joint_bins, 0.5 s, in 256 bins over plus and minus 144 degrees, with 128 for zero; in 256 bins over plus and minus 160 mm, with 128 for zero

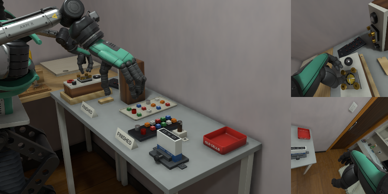R joints 83 138 -54 139 90 -74 48, 261 -479 343, 1 -1 -100, 77 -63 1, 60, tips 15 9 124, 21 84 125, 4 84 125, -12 85 122, -27 87 109. L joints 94 93 -103 126 46 -62 72, 436 385 129, 0 -1 -100, -91 -42 1, 24, tips 15 -27 124, 24 -66 125, 6 -66 125, -10 -40 66, -21 -39 60. Torso joints 265. Base. Camera -43 -1186 645, 43 82 -39, 88 -47 -3

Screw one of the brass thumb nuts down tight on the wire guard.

128 128 128 128 128 128 128 161 128 128 128 128 128 128 128 128 128 128 128 128 128 128 128 133 109 124 117 140 97 176 64 128 128 128 128 128 128 128 128 128 128 128 128 128 128 128 129 128 128 128
